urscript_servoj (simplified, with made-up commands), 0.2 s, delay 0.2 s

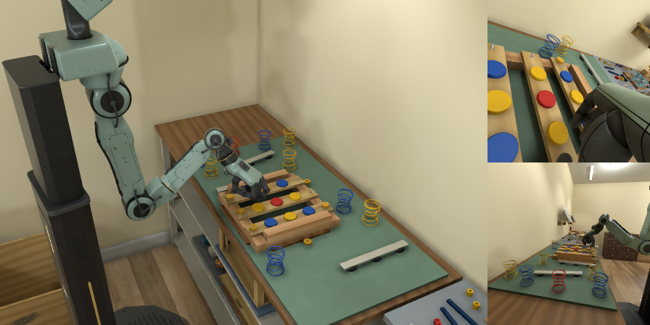R joints 10 0 129 -26 -101 35, 485 -146 104, -1 1 -100, 55 -84 -1, 27, tips 22 24 128, 22 89 130, 8 52 89, -13 48 79. Torso joints 663. Camera -312 -1288 1112, 48 71 -52, 83 -56 -1
servoj([0.1693, -0.0015, 2.2484, -0.4622, -1.7606, 0.6179])
rq_move(194)
set_thumb([0.022, 0.024, 0.128])
set_index([0.022, 0.089, 0.130])
set_middle([0.008, 0.052, 0.089])
set_ring([-0.013, 0.048, 0.079])
set_torso([0.663])

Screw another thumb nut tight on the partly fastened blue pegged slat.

servoj([0.4637, 0.1153, 2.1811, -0.1467, -1.6643, 0.1785])
set_thumb([0.021, 0.024, 0.128])
set_ring([-0.013, 0.048, 0.080])
